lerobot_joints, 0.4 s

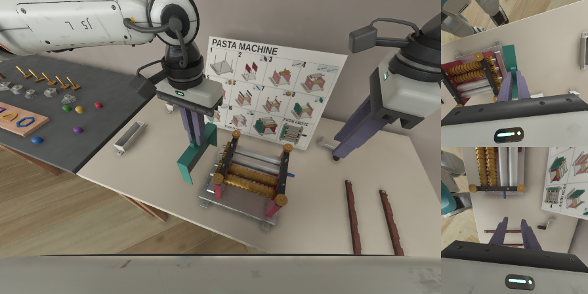R joints 126 63 -107 122 111 -95 -5, 359 -270 218, 0 -1 -100, 88 -48 0, 37. L joints 105 24 -94 103 -77 90 51, 415 64 173, 0 0 -100, 45 89 1, 12. Torso joints 383. Base. Head 0 53. Camera 144 0 494, 60 0 -80, 0 -100 0
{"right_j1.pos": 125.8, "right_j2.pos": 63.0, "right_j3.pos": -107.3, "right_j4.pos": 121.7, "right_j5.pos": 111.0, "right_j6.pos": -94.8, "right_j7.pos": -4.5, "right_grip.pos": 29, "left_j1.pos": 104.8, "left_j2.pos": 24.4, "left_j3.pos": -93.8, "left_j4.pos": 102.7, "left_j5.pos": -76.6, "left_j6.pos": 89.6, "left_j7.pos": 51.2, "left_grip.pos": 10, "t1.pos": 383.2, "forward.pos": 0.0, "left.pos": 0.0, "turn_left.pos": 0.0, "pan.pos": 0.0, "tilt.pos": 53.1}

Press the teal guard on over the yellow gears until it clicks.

{"right_j1.pos": 125.8, "right_j2.pos": 63.0, "right_j3.pos": -107.2, "right_j4.pos": 121.7, "right_j5.pos": 111.0, "right_j6.pos": -94.8, "right_j7.pos": -4.5, "right_grip.pos": 29, "left_j1.pos": 103.2, "left_j2.pos": 16.7, "left_j3.pos": -95.0, "left_j4.pos": 101.0, "left_j5.pos": -78.3, "left_j6.pos": 86.6, "left_j7.pos": 63.5, "left_grip.pos": 0, "t1.pos": 383.3, "forward.pos": 0.1, "left.pos": -0.1, "turn_left.pos": 0.0, "pan.pos": -0.1, "tilt.pos": 53.1}
